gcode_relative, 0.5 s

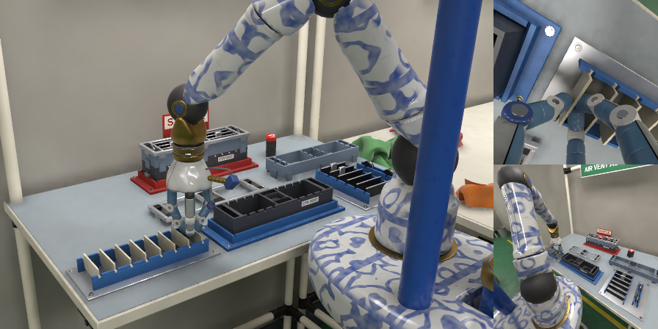R 361 299 44, 0 0 -100, 1 100 0, 4, tips 0 -13 147, 7 4 148, -7 5 147. Base. Camera -478 807 563, 74 -57 -37, -60 -80 2

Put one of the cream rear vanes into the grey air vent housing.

G91 G1 X-0.6 Y-0.4 Z29.6 A0.0 B0.0 C0.0 S0.0
M100 (thumb) 0.0 3.5 -1.6
M100 (index) -0.6 -1.4 -2.1
M100 (middle) 0.7 -0.6 -2.3
